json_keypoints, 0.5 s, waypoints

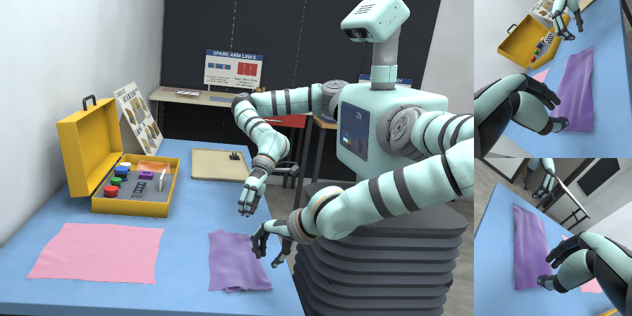R 385 78 74, 12 15 -98, 60 78 19, 22, tips 12 22 105, 18 57 105, 3 57 105. L 383 307 74, 13 -15 -98, -62 76 -20, 22, tips 13 -22 104, 18 -56 105, 4 -57 105. Base. Camera 585 1015 488, -15 -95 -28, -99 13 11
{"right": {"points": [370.7, 59.7, 191.4, 372.6, 61.6, 69.6, 397.8, 94.5, 77.9], "thumb": [12.3, 22.1, 104.5], "index": [18.1, 57.0, 105.0], "middle": [3.2, 56.9, 105.5]}, "left": {"points": [367.1, 325.0, 191.9, 369.6, 323.1, 70.1, 395.7, 291.1, 78.4], "thumb": [12.6, -21.9, 104.4], "index": [17.9, -56.2, 105.4], "middle": [3.7, -57.1, 104.9]}, "base": [0.0, 0.0, 0.000]}

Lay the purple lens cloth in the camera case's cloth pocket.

{"right": {"points": [452.8, 153.1, 187.4, 451.5, 128.3, 66.7, 457.0, 184.2, 68.2], "thumb": [12.3, 15.1, 104.5], "index": [18.1, 64.0, 105.0], "middle": [3.2, 63.9, 105.4]}, "left": {"points": [379.1, 236.1, 188.1, 376.8, 259.2, 67.1, 385.3, 203.8, 69.3], "thumb": [12.6, -14.9, 104.4], "index": [17.9, -63.2, 105.4], "middle": [3.7, -64.1, 104.9]}}
